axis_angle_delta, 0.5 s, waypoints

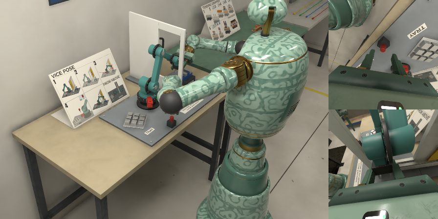R 553 -51 1007, -5 85 -52, 100 6 0, 42. L 337 263 969, 16 -27 -95, 86 52 0, 48. Base. Camera -553 1464 2013, 51 -65 -57, -77 -63 4

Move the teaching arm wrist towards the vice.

right position: 0.0 -2.0 2.3; rotation: -1.00 -0.05 -0.01 6.6; gripper: 3.2
left position: 0.5 -0.7 -1.7
base: 0.0 0.0 0.0
